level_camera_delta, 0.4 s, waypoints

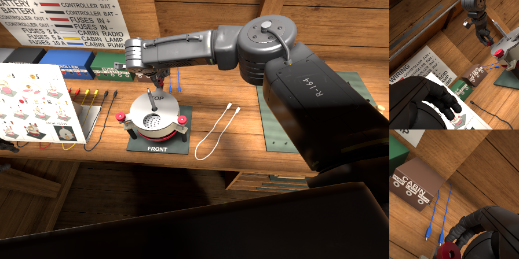R -130 454 467, 0 100 0, 20 0 98, 25, tips 10 20 105, 21 58 106, 5 58 105, -8 33 50, -18 33 46. L -476 413 153, 16 91 39, -33 42 -84, 32, tips 13 -17 105, 20 -62 105, 5 -61 105, -8 -34 56, -18 -33 50. Base. Camera 1444, 0 87 50, 100 0 0

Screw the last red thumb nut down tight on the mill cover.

R500500500499402501505t501499500i500503500m500502500r500500499l501500499 L501500500500501501499t500500500i500499500l500500500 B501500500
